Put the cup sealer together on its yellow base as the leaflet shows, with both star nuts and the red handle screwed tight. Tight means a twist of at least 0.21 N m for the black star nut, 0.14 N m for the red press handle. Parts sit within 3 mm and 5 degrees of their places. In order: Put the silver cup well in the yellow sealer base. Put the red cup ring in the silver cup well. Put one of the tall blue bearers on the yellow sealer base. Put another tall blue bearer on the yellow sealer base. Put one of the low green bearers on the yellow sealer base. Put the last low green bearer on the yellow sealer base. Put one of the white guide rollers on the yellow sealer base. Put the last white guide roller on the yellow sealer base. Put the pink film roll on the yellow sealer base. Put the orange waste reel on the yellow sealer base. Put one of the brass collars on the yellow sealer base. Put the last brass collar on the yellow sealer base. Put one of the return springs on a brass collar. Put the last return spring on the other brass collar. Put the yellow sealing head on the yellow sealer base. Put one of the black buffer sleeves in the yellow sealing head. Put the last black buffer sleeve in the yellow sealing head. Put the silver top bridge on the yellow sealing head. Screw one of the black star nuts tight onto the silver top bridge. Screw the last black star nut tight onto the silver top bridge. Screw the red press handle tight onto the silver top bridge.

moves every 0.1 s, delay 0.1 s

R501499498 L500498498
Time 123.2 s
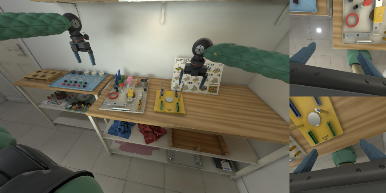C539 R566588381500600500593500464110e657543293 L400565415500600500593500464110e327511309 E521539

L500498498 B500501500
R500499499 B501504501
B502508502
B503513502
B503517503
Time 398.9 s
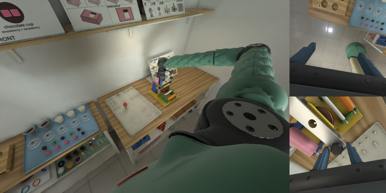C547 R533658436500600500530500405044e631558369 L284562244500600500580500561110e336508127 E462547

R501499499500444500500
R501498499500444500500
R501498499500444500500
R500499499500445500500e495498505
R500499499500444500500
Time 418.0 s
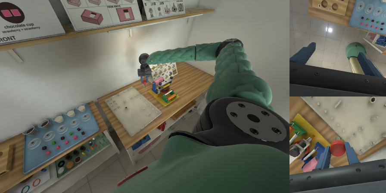C547 R498647429499600500402499482036e610558384 L284562244500600500580500561110e336509127 E462547

R550481523500486500500e523494485
R550481522501486499500e522495485
R552481521501486499500
R552481519500486500500
R552482516500487500500
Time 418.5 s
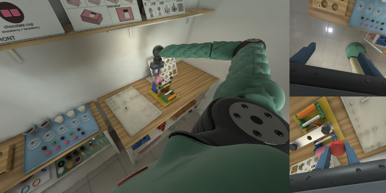C547 R525637441500600500410500457036e626554373 L284562244500600500580500561110e336509127 E462547

R552489513500488500500
R550502510500488500500
R539514507500491500500
R521521504500495500500
R507519501
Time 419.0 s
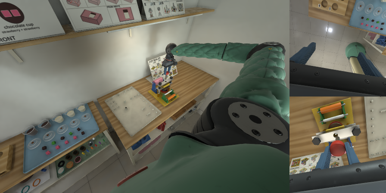C547 R548638448499600500420499440036e638554363 L284562244500600500580500561110e335508128 E462547

R501509499
hold
hold
hold
hold
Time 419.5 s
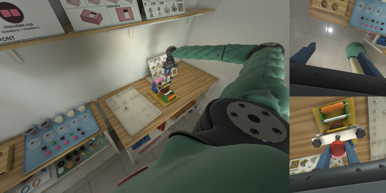C547 R549642447500600499420499440036e638555362 L284562244500600500580500561110e336508127 E462547

hold
R499498498
hold
hold
hold
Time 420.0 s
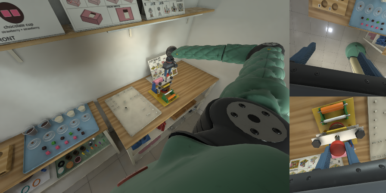C547 R549642447500600499420499440036e638555362 L284562244500600500580500561110e336508127 E462547

hold
R501501499
R501505500
R501510500
R500513500
R500515499
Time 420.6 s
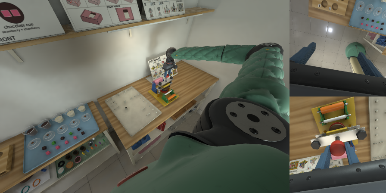C547 R549646448500600499420499440036e637555363 L284562244500600500580500561110e335508127 E462547

R501514499
R501508499
R501501499501500500500
hold
hold
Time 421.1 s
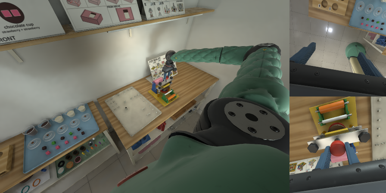C547 R549650448499600500420499440036e637556364 L284562244500600500580500561110e336508128 E462547

R501500499500521499500
R501500499500542499500
R501500499500551499500e495498506
R501500499500552499500
R501500498500554499500
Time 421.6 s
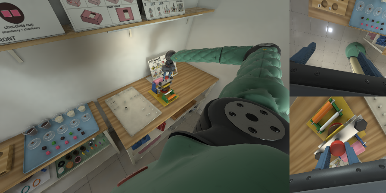C547 R549651448499600500400499492036e636556364 L284562244500600500580500561110e336509128 E462547

R501500498500553499500
R501500498500552500500
R501499498499552500500
R501499498499553500500
R500499498499553500500
